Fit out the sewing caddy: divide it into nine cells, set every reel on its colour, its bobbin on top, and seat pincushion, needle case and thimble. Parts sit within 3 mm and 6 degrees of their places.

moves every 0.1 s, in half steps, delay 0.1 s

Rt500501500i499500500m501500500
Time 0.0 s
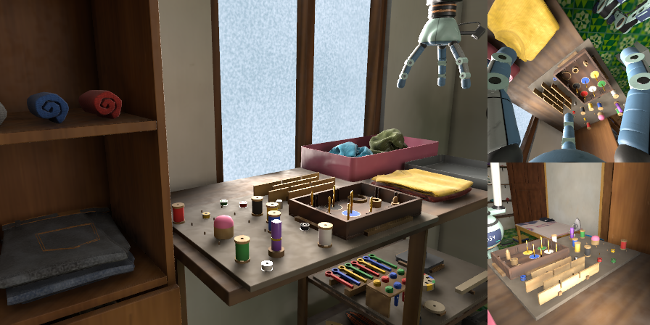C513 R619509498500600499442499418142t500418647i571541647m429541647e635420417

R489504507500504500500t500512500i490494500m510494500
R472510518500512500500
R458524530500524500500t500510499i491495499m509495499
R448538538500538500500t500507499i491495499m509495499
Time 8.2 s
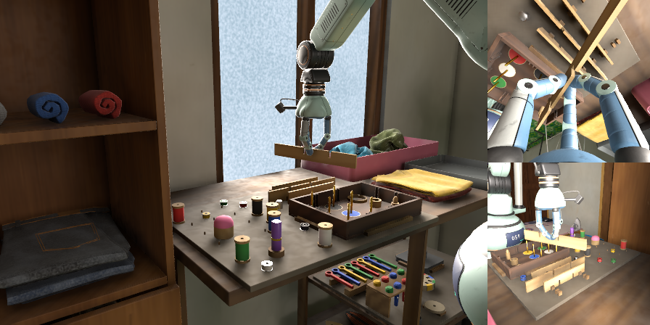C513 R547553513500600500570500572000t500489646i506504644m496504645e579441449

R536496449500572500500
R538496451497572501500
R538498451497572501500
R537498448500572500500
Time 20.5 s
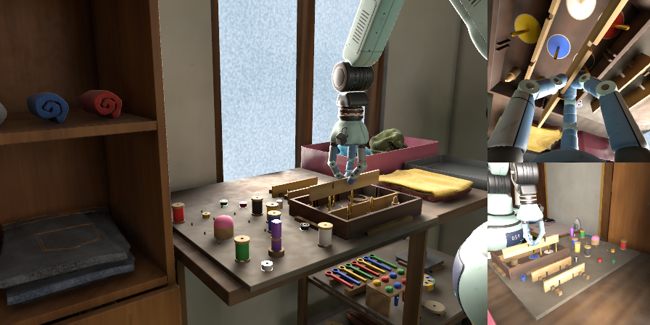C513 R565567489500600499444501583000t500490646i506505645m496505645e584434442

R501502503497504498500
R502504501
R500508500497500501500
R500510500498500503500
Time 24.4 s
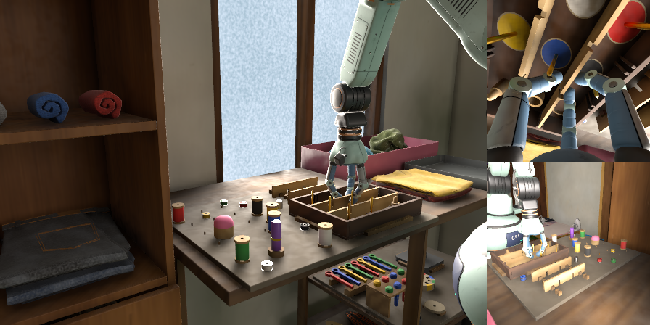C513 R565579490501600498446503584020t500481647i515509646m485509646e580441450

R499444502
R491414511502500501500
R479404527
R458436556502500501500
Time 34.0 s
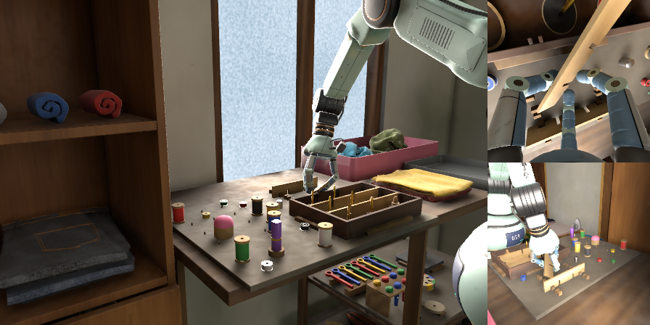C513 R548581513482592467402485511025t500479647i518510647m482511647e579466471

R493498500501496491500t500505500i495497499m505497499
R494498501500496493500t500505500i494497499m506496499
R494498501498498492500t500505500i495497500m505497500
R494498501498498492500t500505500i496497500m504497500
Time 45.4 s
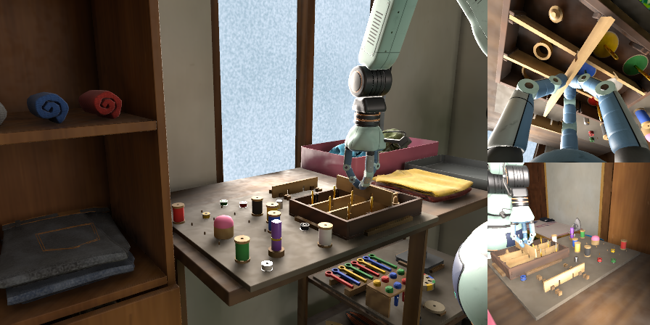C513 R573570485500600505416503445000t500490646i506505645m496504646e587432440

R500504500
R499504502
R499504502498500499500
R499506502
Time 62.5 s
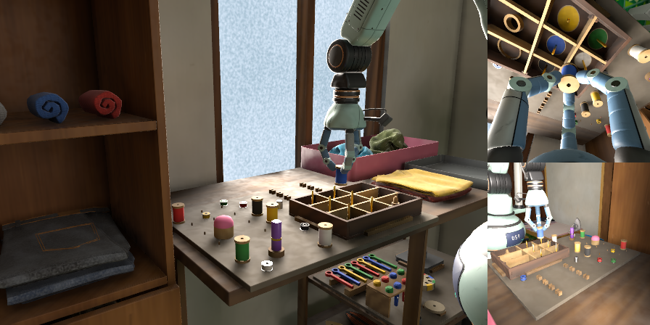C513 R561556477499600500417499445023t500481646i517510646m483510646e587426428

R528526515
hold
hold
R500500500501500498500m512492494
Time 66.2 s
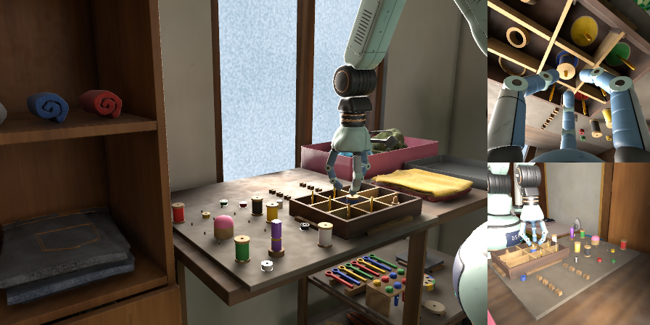C513 R562568480501600501417501445033t500476647i522513647m479512647e583432437

R391484482
R388496480499500502500
R388504480
R394512481498500503500
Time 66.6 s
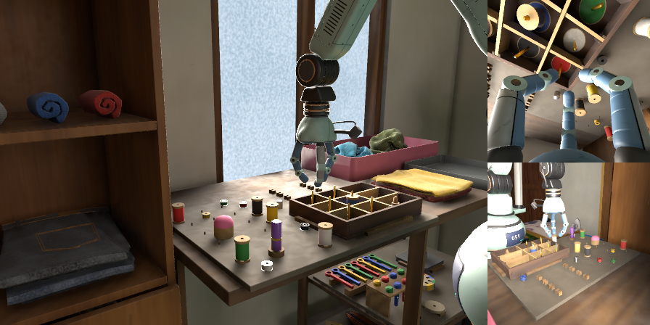C513 R539563476501600500417501445033t500475647i522512647m479512647e575433433

R402518484
R429526489
R458530492
R482520496
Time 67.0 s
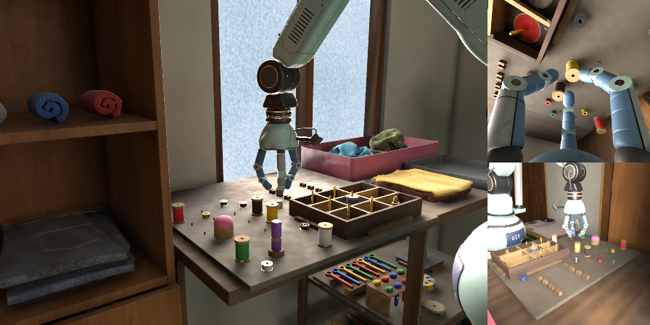C513 R519567472501600500417500445033t500475647i522512647m479512647e564440435

hold
hold
R502500501
hold
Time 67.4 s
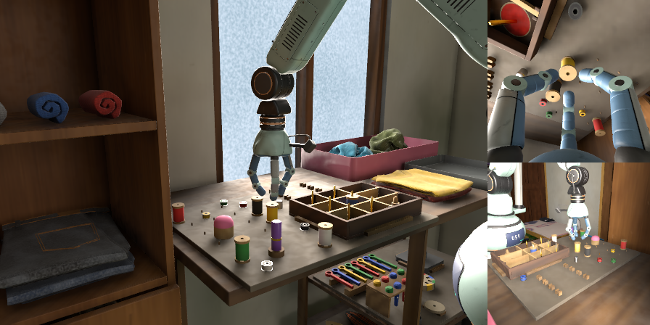C513 R516569472500600500417500445033t500475647i522512647m479512647e562442435

hold
R502514501t500497500i503502500m497502500
R501526503502500501500
R499530502i502501500
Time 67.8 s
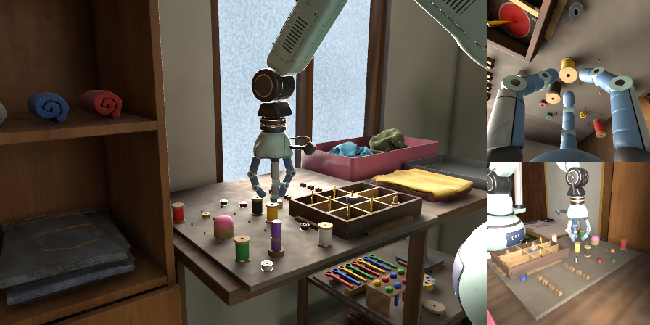C513 R517572472500600500417500445036t500474647i523513647m478513647e561443436

R500530500t500499500
R500524500
R500512500
hold
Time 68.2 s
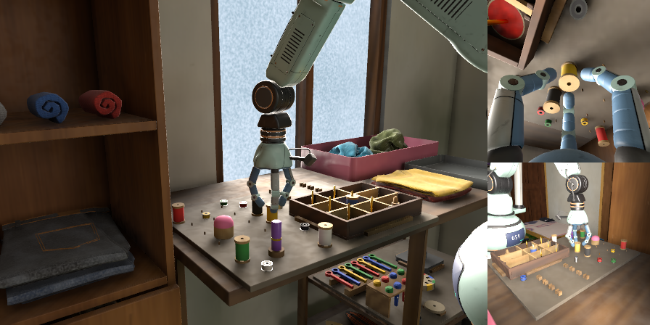C513 R516577472500600500417500445039t500472647i524514647m476514647e559446438

hold
hold
Rt500505500i496498500m504497500
hold
Rt500505500i496497500m504497500
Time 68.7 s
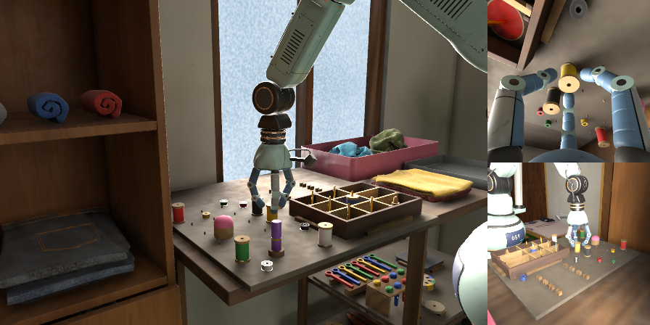C513 R517577472499600500417500445035t500475647i522513647m477513647e559446438

Rt500505500i496497500m505497500
Rt500505500i496497500m505498500
Rt500505500i495498500m505498500
Rt500502499i497499499m503498499
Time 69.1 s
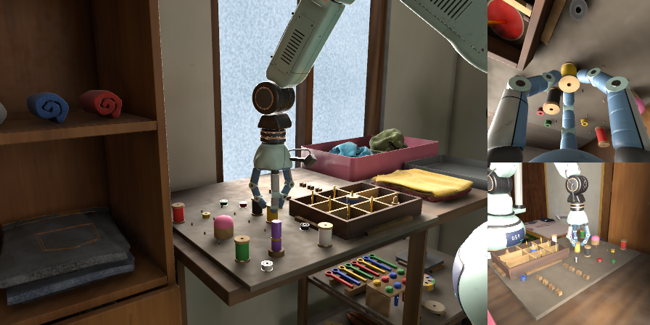C513 R517577472499600500417500445026t500480647i519510647m482511647e559446438

Rt500506497i492496496m508495496
Rt500510495i487492493m513492493
Rt500511495i486492492m514492492
R504486500
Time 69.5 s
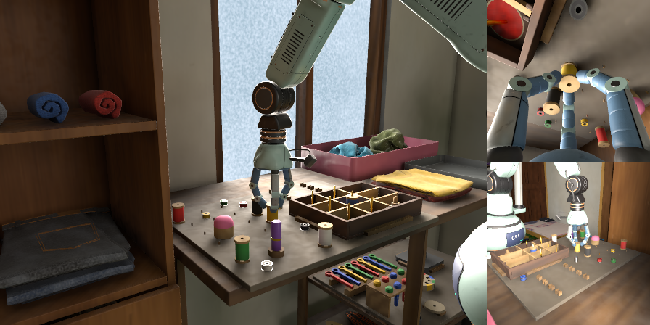C513 R517577472499600500417500445023t500481646i518510646m483510647e559446438

R512460500
R537440497
R571436495
R601442492
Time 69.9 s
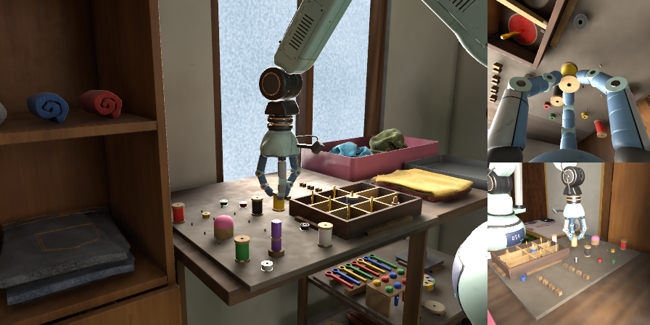C513 R523568472499600500417500445023t500481646i518510646m483509646e564441435

R616454492
R620464492499500497500
R623470492
R625478493
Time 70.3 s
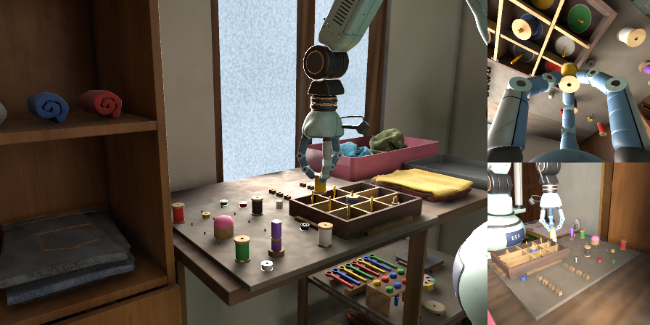C513 R548558470499600500417499445023t500481646i518510646m483509646e580429428

R623486492
R603502493
R570520497
R536526499
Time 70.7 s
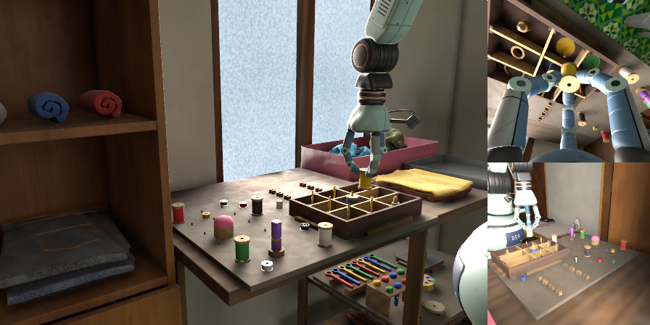C513 R571557468499600500417499445023t500481646i518510646m483509646e592423422

R513514501
hold
R500500500501500498500
hold
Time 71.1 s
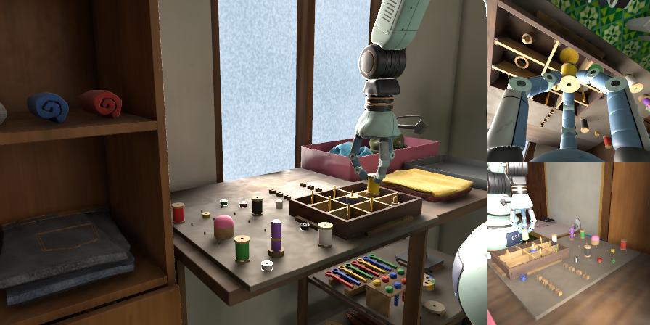C513 R574559468500600500417500445023t500481646i518510646m483509646e592423424

hold
R499502502
R499508502
R499514502
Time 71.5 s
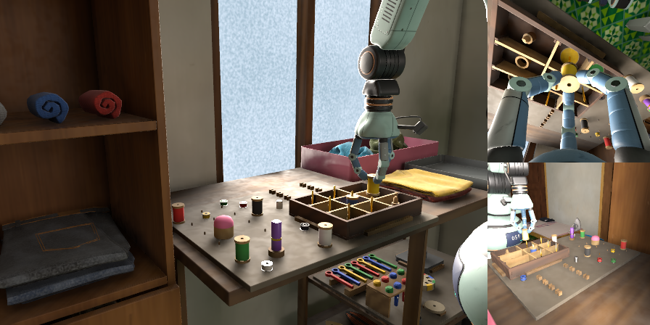C513 R574560468500600500417500445023t500481646i518510646m483509646e592424424

R500520500
R500528500
R500534500
R500540500
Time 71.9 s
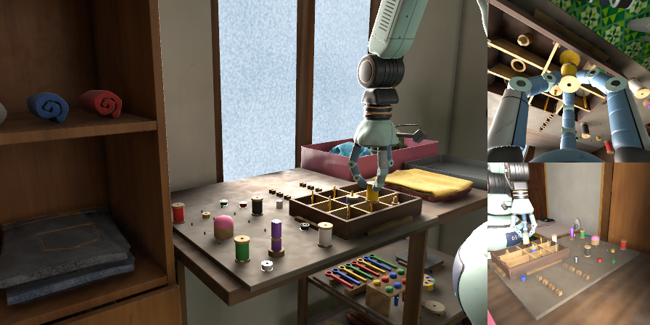C513 R574565468500600500417500445023t500481646i518510646m483509646e590426428

R500542500
R500538500
R500530500
R501520498
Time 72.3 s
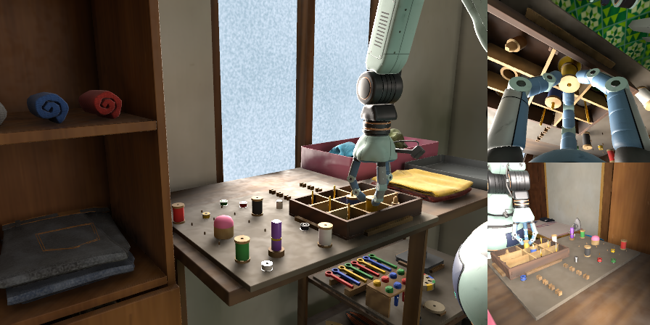C513 R574574468500600500417500445023t500481646i518510646m483509646e586430436

R501514498
hold
R500502500
hold
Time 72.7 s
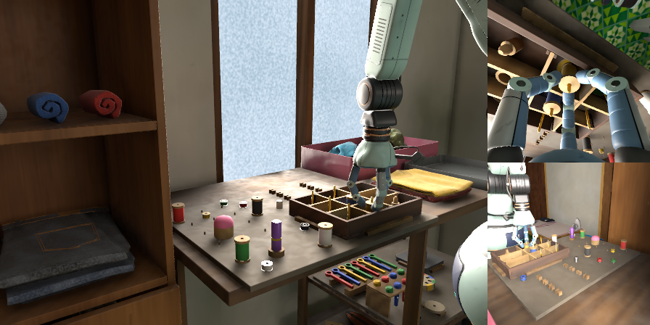C513 R574576468500600500417500445023t500481646i517510646m483509646e584432438

hold
Rt500505498i493496497m507496497
Rt500501500i499500500m501500500
Rt500498500i502501500m498501500
Rt500496500i503502500m497502500
hold
Ri502501500m498501500
hold
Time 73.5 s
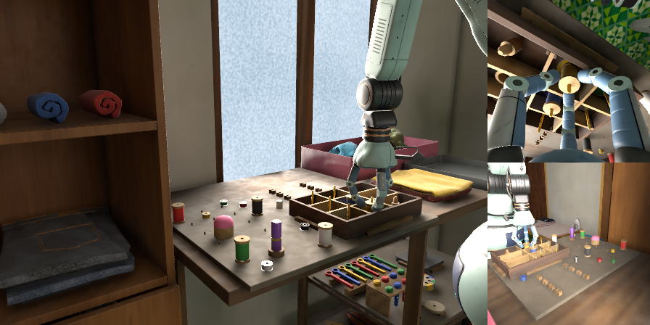C513 R574576468500600500417500445029t500477646i520512646m481511646e584432439

Rm498501500
hold
Rm497501500
R500488500500498500500
R498466499m497501501
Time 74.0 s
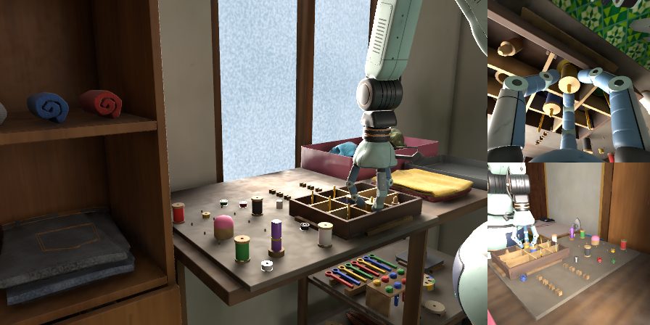C513 R574576468500600500417500445030t500477646i520512646m480511645e584432439

R485448486500488500500t500499500m499501501
R463442465500470500500
R441450447500454500500t500499500
R428466434500442500500t500499500
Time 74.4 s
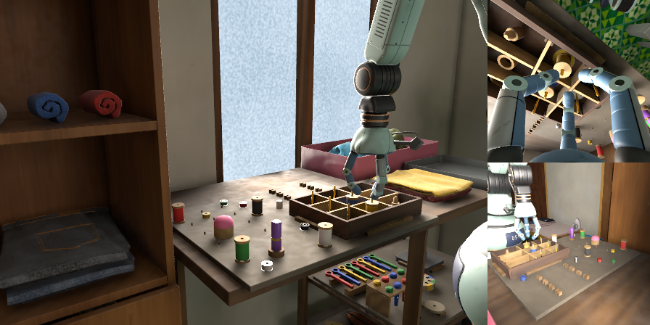C513 R570566465500600501424500435033t500476646i521512646m478513646e588426428

R422482428498436499500
R419492426498434499500
R420506429499436502500
R425522432499444502500
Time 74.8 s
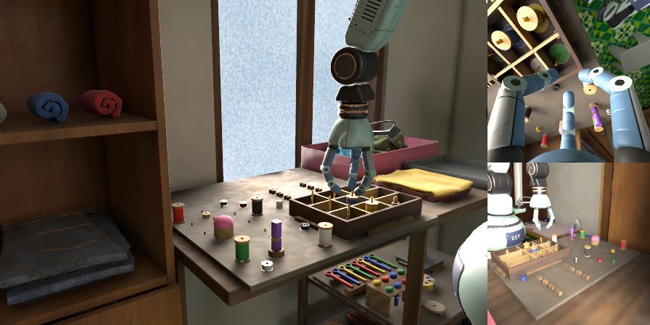C513 R554561450501600501461501408034t500475646i521512646m478513647e586424418

R441534447497458501500
R467542470497476501500
R487536487499488502500
R498516496
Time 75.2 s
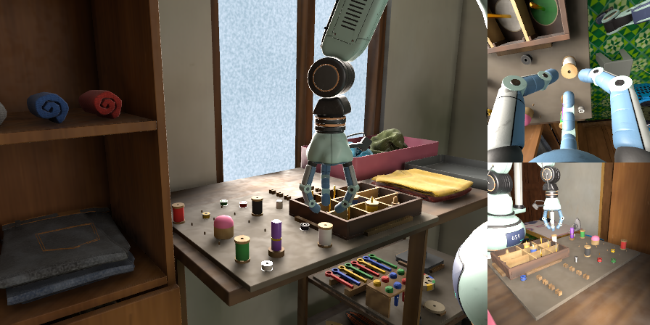C513 R542567439501600501492501400034t500475646i521512646m478513647e576427419

hold
hold
hold
R500514500t500497500i503502500m498501500
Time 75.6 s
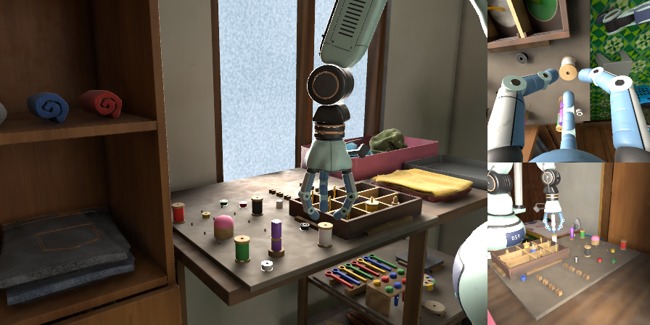C513 R542569438500600501494501400034t500475646i521512646m478513647e574428420

R502526501497500501500
R502532501
R502530501
R500522500
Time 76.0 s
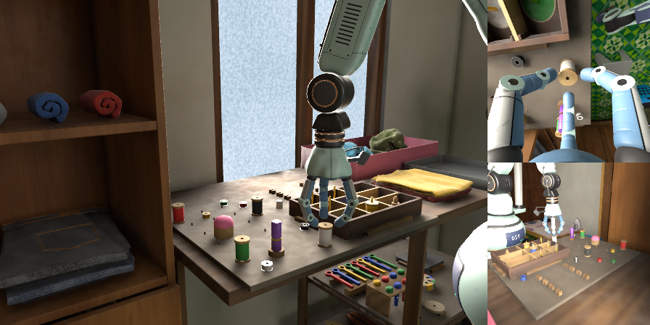C513 R542574438500600499494499400039t500473647i524514646m477514647e571431422

R500512500
hold
hold
R500500500
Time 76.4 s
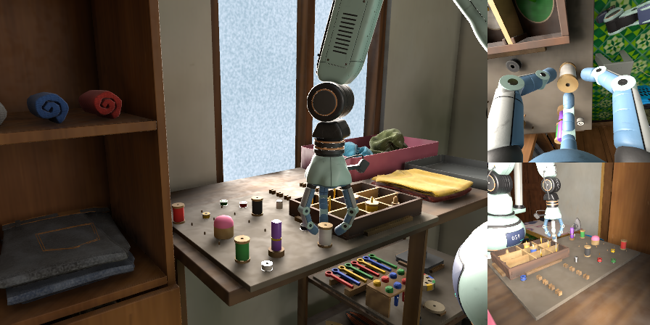C513 R542577438500600499494499400039t500472647i524514646m476514647e568433424

hold
Rt500505500i497498500m504498500
hold
Rt500505500i497498500m504498500
Rt500505500i497498500m504497500
Rt500505500i497498500m504497500
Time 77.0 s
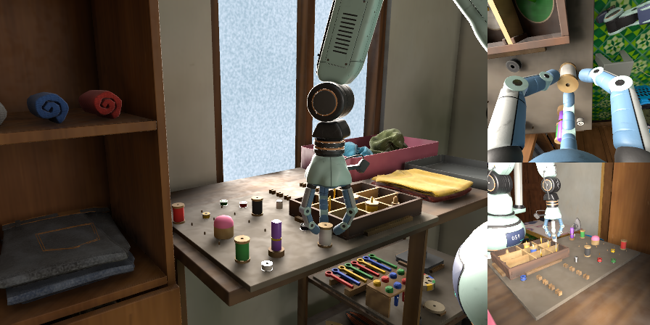C513 R542577438500600499494499400029t500478647i521512646m481511647e568433424

Rt500505500i497498500m504497500
Rt500499500i496498500m501500500
Rt500503499i497498499m504498498
Rt500507496i492496496m509494495
Rt500511495i490494494m513492493
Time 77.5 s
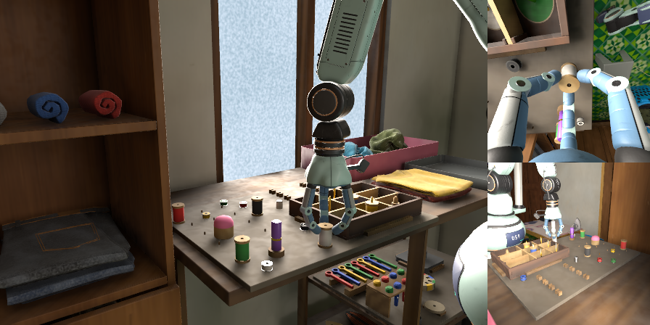C513 R542577438500600499494499400026t500480647i519511647m482510647e568433424

R500498500t500508496i492495496m510494495
R502480504
R504458512t500507497
R510442537502496501500
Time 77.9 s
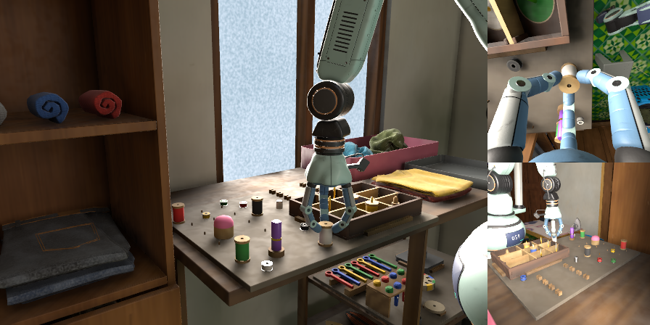C513 R542576439500600499494499400024t500481646i518510646m483510646e570432423

R516438562502492501500
R521440579501490498500
R523446588501488498500t500509496i490495495m511492494
R524458590501488498500t500510496i489494495m513491494
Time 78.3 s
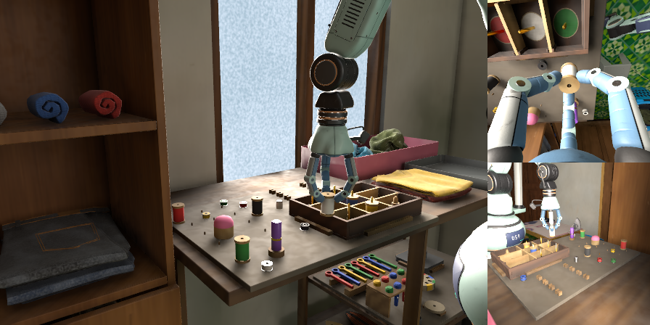C513 R545563451499600500499500400024t500481646i518510646m483510646e581426421

R524472586503490499500i488493494m513491493
R517500560503494499500
R509520534t500511495
R502518513
